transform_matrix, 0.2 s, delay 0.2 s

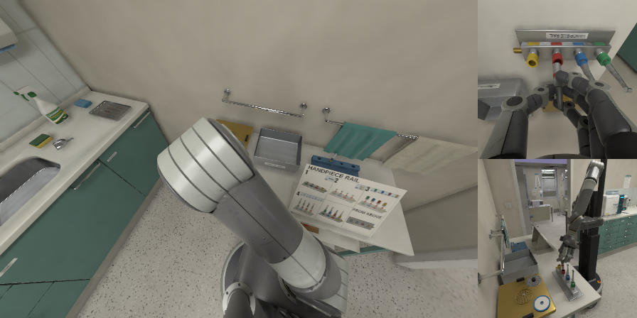R 452 420 172, 43 10 -89, -2 99 11, 10, tips 0 -15 175, 30 4 175, 0 19 178, -30 2 176. Base. Camera 7 181 904, 54 19 -82, 33 -95 0
matrix: -0.901 -0.020 0.434 0.452 0.028 0.994 0.103 0.420 -0.433 0.105 -0.895 0.172; gripper: 0.010; thumb: 0.000 -0.015 0.175; index: 0.030 0.004 0.175; middle: 0.000 0.019 0.178; ring: -0.030 0.002 0.176
base: 0.000 0.000 0.000

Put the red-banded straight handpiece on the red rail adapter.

matrix: -0.903 -0.028 0.429 0.451 0.024 0.993 0.115 0.425 -0.430 0.114 -0.896 0.166; gripper: 0.000; thumb: 0.000 -0.008 0.172; index: 0.030 0.005 0.175; middle: 0.000 0.007 0.173
